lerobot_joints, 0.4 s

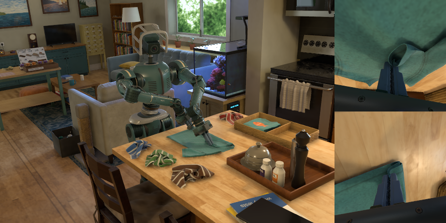R joints 94 24 -113 113 74 -40 93, 393 45 27, 13 50 -86, -8 87 49, 3. L joints 90 -12 -118 42 78 -65 67, 647 -22 23, 49 19 -85, -10 98 16, 3. Torso joints 456. Base. Camera 1938 -1211 843, -77 54 -33, 58 81 -5
{"right_j1.pos": 94.0, "right_j2.pos": 23.8, "right_j3.pos": -112.7, "right_j4.pos": 112.6, "right_j5.pos": 74.4, "right_j6.pos": -39.5, "right_j7.pos": 93.0, "right_grip.pos": 3, "left_j1.pos": 89.6, "left_j2.pos": -11.8, "left_j3.pos": -118.2, "left_j4.pos": 42.5, "left_j5.pos": 77.7, "left_j6.pos": -64.6, "left_j7.pos": 66.9, "left_grip.pos": 3, "t1.pos": 456.5, "forward.pos": 0.0, "left.pos": 0.0, "turn_left.pos": 0.0}

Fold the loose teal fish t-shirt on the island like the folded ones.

{"right_j1.pos": 94.1, "right_j2.pos": 24.4, "right_j3.pos": -112.8, "right_j4.pos": 112.8, "right_j5.pos": 75.0, "right_j6.pos": -39.3, "right_j7.pos": 91.7, "right_grip.pos": 17, "left_j1.pos": 89.4, "left_j2.pos": -12.3, "left_j3.pos": -118.0, "left_j4.pos": 41.7, "left_j5.pos": 77.7, "left_j6.pos": -64.7, "left_j7.pos": 66.6, "left_grip.pos": 17, "t1.pos": 456.5, "forward.pos": 0.1, "left.pos": -0.1, "turn_left.pos": 0.0}
